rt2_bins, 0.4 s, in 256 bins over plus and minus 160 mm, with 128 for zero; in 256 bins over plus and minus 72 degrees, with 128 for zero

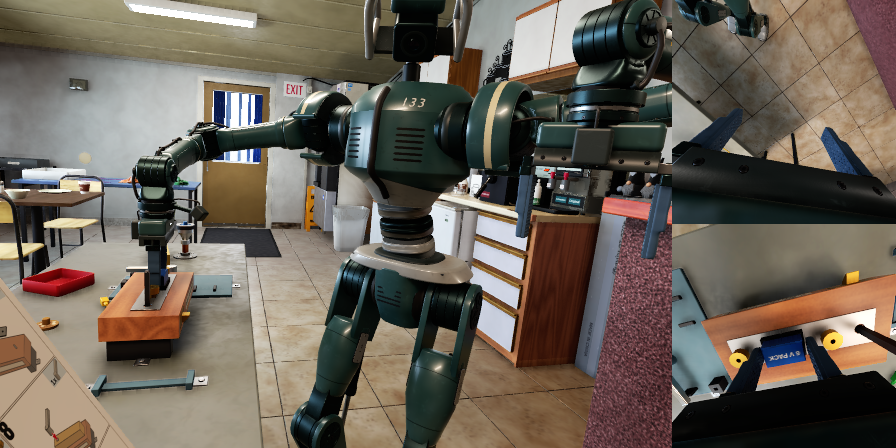R 433 -315 107, 0 0 -100, 62 78 0, 59. L 327 392 302, 0 0 -100, 0 100 0, 110. Base. Camera 843 443 373, -78 -60 -17, -61 79 7

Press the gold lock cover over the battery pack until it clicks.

0 122 117 159 128 129 133 118 128 128 128 128 128 128 0 128 128 128
